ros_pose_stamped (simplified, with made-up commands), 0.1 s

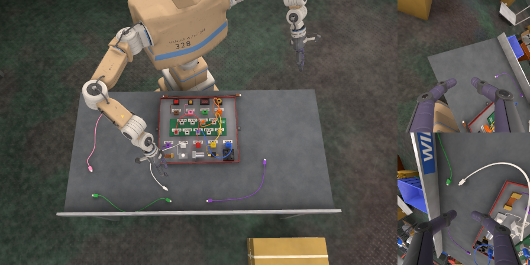R 537 -411 134, 44 10 -89, -85 36 -38, 27, tips 0 -22 146, 0 22 146. L 464 352 284, 59 -2 -81, 53 -74 41, 27, tips 0 22 146, 0 -22 147. Base. Camera 864 -424 1437, -29 17 -94, 51 86 0
right_pose: {position: {x: 0.5373, y: -0.4111, z: 0.1339}, orientation: {x: -0.558, y: 0.796, z: -0.089, w: 0.215}}
right_gripper: {position: 0.0270}
right_thumb: {thumb_x: 0.0000, thumb_y: -0.0217, thumb_z: 0.1460}
right_index: {index_x: 0.0000, index_y: 0.0218, index_z: 0.1464}
left_pose: {position: {x: 0.4641, y: 0.3515, z: 0.2838}, orientation: {x: 0.889, y: 0.337, z: 0.286, w: 0.120}}
left_gripper: {position: 0.0272}
left_thumb: {thumb_x: 0.0000, thumb_y: 0.0221, thumb_z: 0.1462}
left_index: {index_x: 0.0000, index_y: -0.0217, index_z: 0.1467}
base: {forward: 0.0000, left: 0.0000, turn_left: 0.000}

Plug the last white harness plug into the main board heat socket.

right_pose: {position: {x: 0.5441, y: -0.4206, z: 0.1202}, orientation: {x: -0.492, y: 0.834, z: -0.064, w: 0.241}}
right_gripper: {position: 0.0269}
right_index: {index_x: 0.0000, index_y: 0.0222, index_z: 0.1463}
left_pose: {position: {x: 0.4641, y: 0.3515, z: 0.2838}, orientation: {x: 0.889, y: 0.337, z: 0.287, w: 0.120}}
left_gripper: {position: 0.0273}
left_thumb: {thumb_x: 0.0000, thumb_y: 0.0222, thumb_z: 0.1464}
left_index: {index_x: 0.0000, index_y: -0.0220, index_z: 0.1468}
